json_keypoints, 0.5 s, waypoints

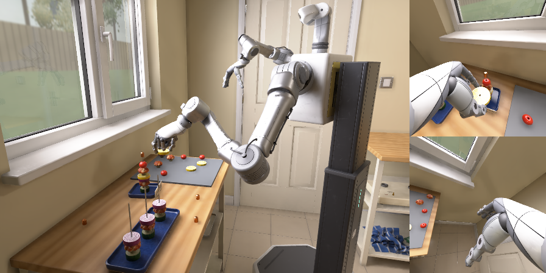R 559 -59 429, 0 0 -100, 100 0 0, 104, tips 9 -10 133, 25 112 135, 7 113 135, -11 113 131. L 464 542 199, 42 -10 -90, -22 -97 0, 31, tips 13 -17 134, 17 -80 135, 7 -48 68, -11 -46 60. Base. Camera -397 1192 536, 67 -70 -26, -73 -69 -1
{"right": {"points": [559.4, -58.4, 549.5, 497.3, -58.6, 429.6, 621.0, -58.5, 429.3], "thumb": [8.8, -10.0, 133.1], "index": [24.9, 112.2, 134.9], "middle": [6.5, 112.7, 135.3], "ring": [-11.4, 113.1, 131.3]}, "left": {"points": [414.3, 553.6, 307.5, 458.5, 517.2, 199.0, 469.9, 566.5, 198.9], "thumb": [13.1, -17.2, 133.8], "index": [16.8, -79.9, 135.1], "middle": [6.7, -48.1, 68.0], "ring": [-10.9, -46.2, 60.2]}, "base": [0.0, 0.0, 0.000]}

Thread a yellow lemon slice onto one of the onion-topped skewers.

{"right": {"points": [559.4, -58.3, 549.6, 497.2, -58.6, 429.7, 620.9, -58.5, 429.4]}, "left": {"points": [308.1, 626.4, 331.3, 356.1, 602.2, 222.5, 360.6, 637.6, 222.4], "thumb": [13.8, -28.4, 132.7], "index": [17.7, -69.5, 133.2], "middle": [6.7, -47.6, 68.4], "ring": [-10.9, -45.7, 60.5]}}
